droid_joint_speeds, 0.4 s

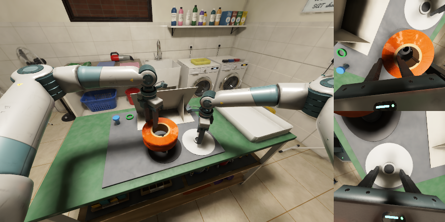R joints 100 30 -114 101 -85 70 -14, 605 -149 58, 0 0 -100, 99 -13 0, 76. L joints 101 32 -95 107 -82 89 -142, 574 126 176, 1 2 -100, -60 -80 -2, 52. Torso joints 700. Base. Camera 144 7 598, 79 7 -62, 9 -100 0

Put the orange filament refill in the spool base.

[0.00, 0.00, 0.00, 0.00, 0.00, 0.00, 0.00, 0.41, -0.03, -0.07, 0.00, -0.08, -0.01, -0.01, -0.06, 0.67, 0.001, 0.000, 0.000, 0.000]
